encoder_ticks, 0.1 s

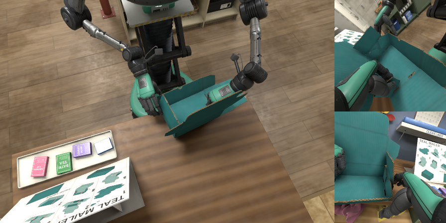R joints -24 27 -22 134 -21 -46 69, 377 -117 860, 38 35 -85, 91 -29 29, 90, tips 15 -6 124, 20 99 125, 4 99 125, -13 100 122, -28 99 105. L joints 30 33 -35 95 72 -76 -61, 448 99 844, 7 -2 -100, 1 100 -2, 0, tips 19 -40 123, 22 -53 126, 5 -48 123, -11 -43 119, -24 -48 109. Torso joints 305. Base. Camera 700 -198 1598, -35 12 -93, 31 95 1
1775,2358,1803,3568,1812,1530,2832,90,15,-6,124,20,99,125,4,99,125,-13,100,122,-28,99,105,2389,2420,1654,3130,2865,1185,1351,0,19,-40,123,22,-53,126,5,-48,123,-11,-43,119,-24,-48,109,305,0,0,2048

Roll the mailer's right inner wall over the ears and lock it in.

1776,2353,1805,3561,1815,1543,2837,88,15,-5,125,28,96,126,4,100,125,-13,99,122,-28,99,105,2392,2412,1646,3109,2866,1181,1343,0,19,-70,107,19,-32,116,5,-43,120,-11,-44,120,-27,-49,109,304,0,0,2048
